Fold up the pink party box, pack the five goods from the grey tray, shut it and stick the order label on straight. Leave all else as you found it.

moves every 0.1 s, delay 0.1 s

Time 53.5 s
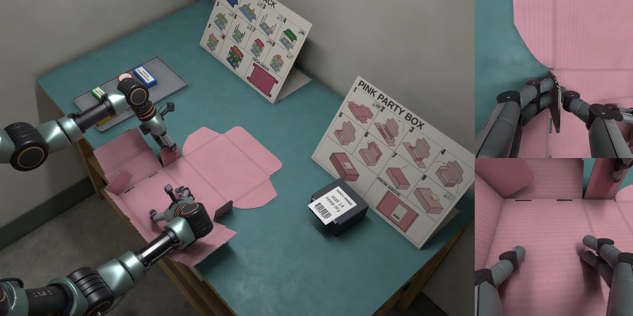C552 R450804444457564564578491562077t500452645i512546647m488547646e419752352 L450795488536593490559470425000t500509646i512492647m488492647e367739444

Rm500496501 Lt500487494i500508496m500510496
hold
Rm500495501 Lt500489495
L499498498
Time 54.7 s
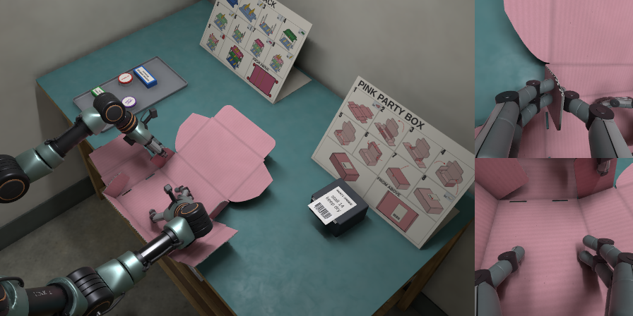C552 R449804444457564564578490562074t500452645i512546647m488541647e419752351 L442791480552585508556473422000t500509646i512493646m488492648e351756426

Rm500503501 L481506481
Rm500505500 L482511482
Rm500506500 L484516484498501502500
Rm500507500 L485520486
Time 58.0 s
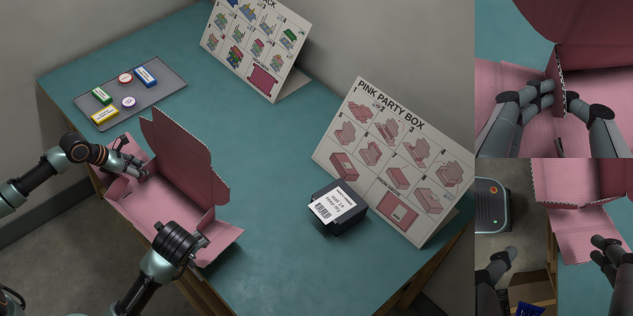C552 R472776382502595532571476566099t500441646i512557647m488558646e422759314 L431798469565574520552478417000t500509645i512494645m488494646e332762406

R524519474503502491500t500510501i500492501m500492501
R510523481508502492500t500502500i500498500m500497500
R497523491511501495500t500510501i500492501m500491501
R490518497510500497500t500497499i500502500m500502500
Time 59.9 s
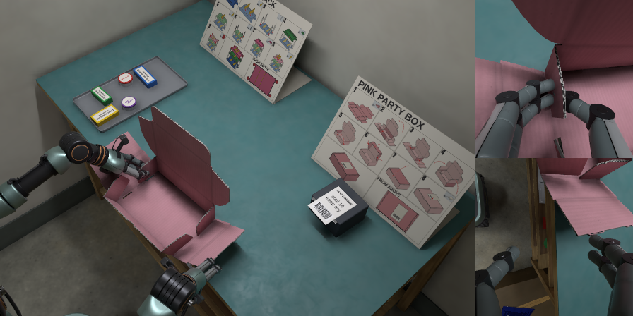C552 R477789375511587548568458560093t500444645i512555646m488555647e420754288 L431798469565574520552478417000t500508645i512494645m488494646e333762406

R504524510511487504500
R495518517510485500500
R484509523507485496500i500493503 Li500518493
R478502525506496492500i500487504 L501505496498502500500i500521492
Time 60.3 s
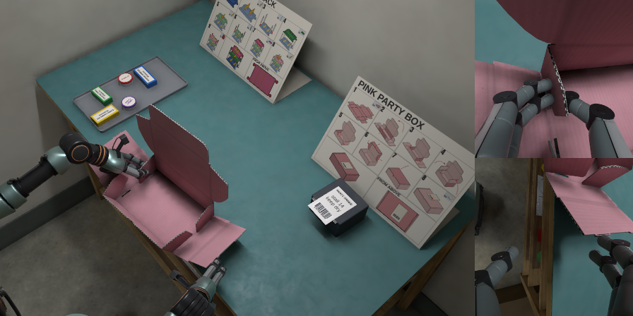C552 R478795379502578562559449563102t500443645i512567643m488557647e420754288 L430799469564574522553479418000t500508645i512489646m488493646e332762406

R481495522509508491500t500496500i500492503m500503500
R481486519511506496500i500498501m500504499 Li500516493m500521489
R480482522511496503500t500496500i500501501m500505500 L499504499
R481482525509494509500t500497500i500503500m500505499
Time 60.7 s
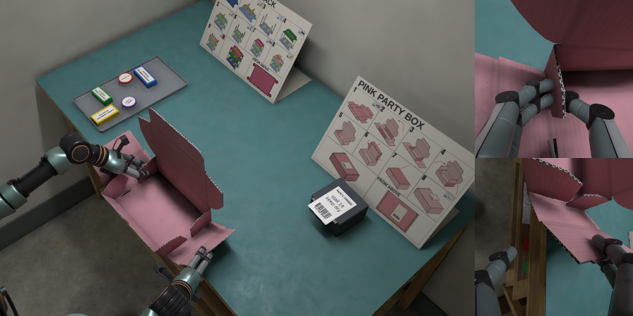C552 R470792388509569571556437554102t500439646i512558647m488559647e409758291 L431799469564574521552478417000t500508644i512492646m488493646e333762406

R482485526507497512500i500504500m500504500
R481486526505501514500t500497500i500505500m500505500
R482489526505502514500t500501500i500501500m500502500
R486492521505503510500t500501500i500498500
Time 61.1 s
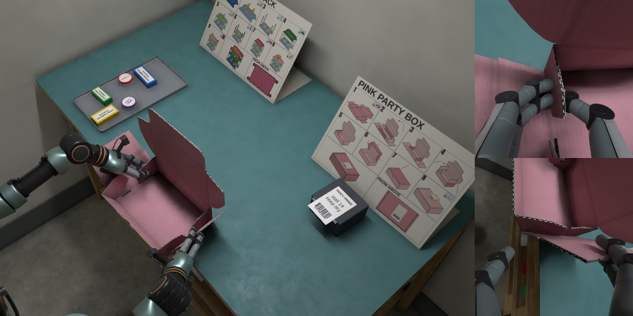C552 R463786399497562578566442548111t500436645i512565647m488564647e407761300 L431799469564574521552478417000t500508644i512492646m488493646e332762406

R493496514505503504500t500504500m500498500 L499504499
R496499508505503500500i500495500m500495500
R498500506506503498500t500503501i500498501m500497501
R499499505506502497500t500505501i500496501m500496501
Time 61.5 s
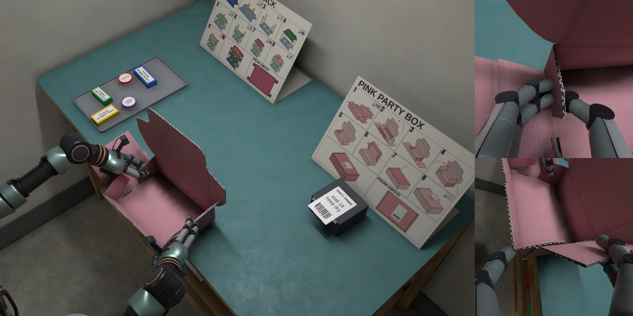C552 R460785404498558582571444542106t500439645i512562647m488562646e404762303 L431799469564574521552478417000t500508644i512492646m488493646e332762406

R500499504505501496500
R500500504505500495500t500505501i500495501m500496501
R501500504505500496500
R501500504505500496500t500503500
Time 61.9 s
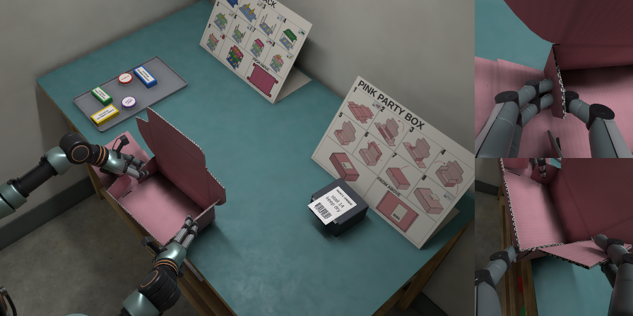C552 R461785405505552585569437535100t500443646i512561647m488558647e400762303 L431799469564574521552478417000t500508644i512492646m488493646e332762406

R500500504505500496500t500503500m500498500
R499500503504499496500i500496500
R499500502t500503500m500499500
Ri500496500
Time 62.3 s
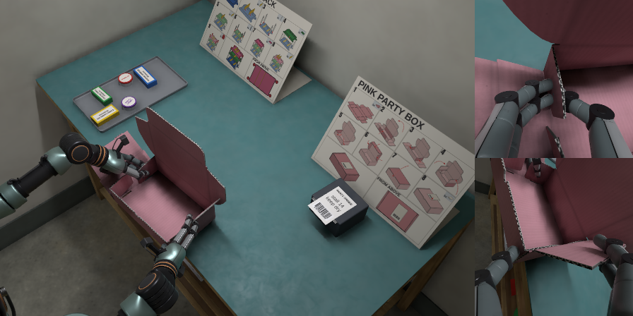C552 R462785406508548587567433531096t500444646i512559647m488556647e398762303 L430799469564574521552478417000t500508644i512492646m488493646e332762406

hold
hold
R499497500501498499500
R499495498 Lt500473482i500518492
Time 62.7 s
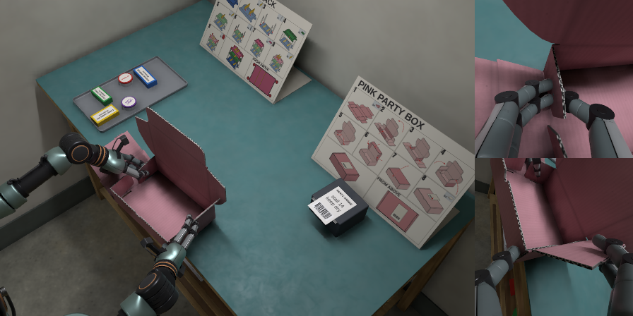C552 R462785406508549587567433531095t500445646i512559647m488556647e398762303 L431799469564574521552478417000t500508644i512492646m488493646e332762406

R499493497501498500500t500504500i500495500m500497500
R499493496501498500500
R500493496t500502500i500497500m500499500
R500494496500498500500t500496500i500502500m500503500
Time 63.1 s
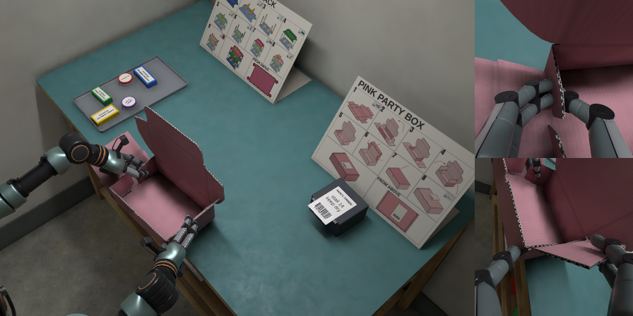C552 R462782405507549587567434532092t500446646i512555647m488555647e400761301 L430799469565574521552478417000t500507644i512492646m488493646e332762406

R499494497t500491500i500506500m500507500
R499494497500498500500t500494500i500504500m500505500
R500494495500499500500t500492500i500508500m500510499
R503494492498501501500t500498500i500504500m500507499
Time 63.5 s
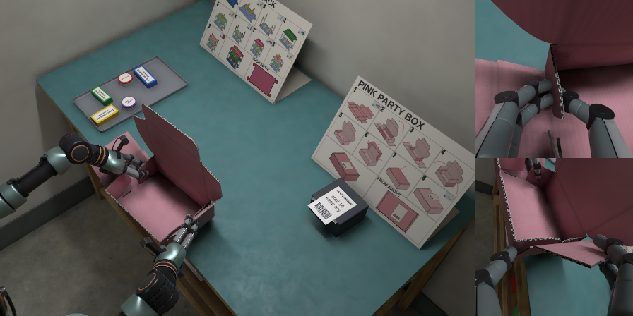C552 R462780404506550586567434534103t500439646i512561646m488557647e402761298 L430799469565574521552478417000t500507644i512491646m488494646e332762406

R508496482494506501500t500493500i500508500m500514499
R512497472491510500500i500506500m500514498
R513500471490510500500m500513498
R513502475489507500500t500502499i500498500m500504498
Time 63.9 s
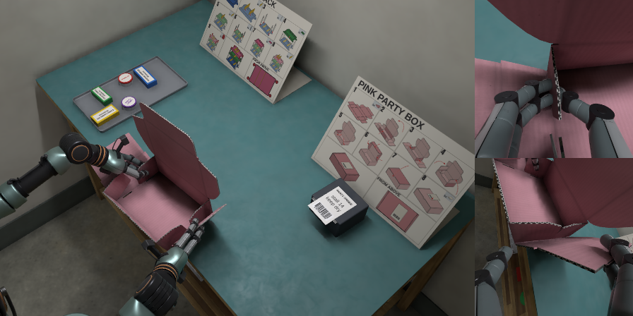C552 R466779395514558580571438533122t500432646i512571646m488570646e405758290 L431799469565574520551478417000t500507644i512492646m488493646e332762406

R512504480488502500500i500494500m500495500
R512505483487500499500t500505500i500496501m500494501
R511506485487498499500i500494500m500493501
R510506486487497500500i500495500m500493500
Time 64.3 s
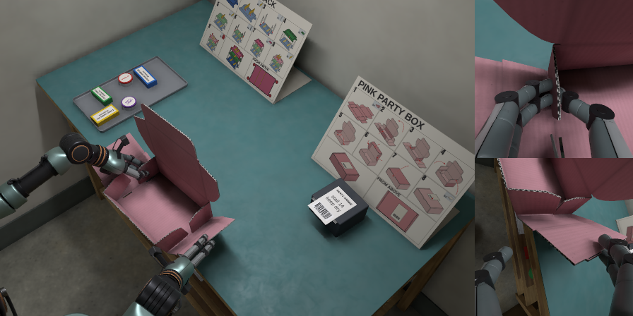C552 R471782387516571568572444541114t500436645i512566647m488568646e412756287 L431799469565574520551478417000t500507644i512492646m488493646e332762406

R510506487488497500500m500494500
R510506487488497499500t500501500i500495500m500494500
R510506487488497499500t500502500i500495500m500494500
R509505488489497500500i500495500m500494500
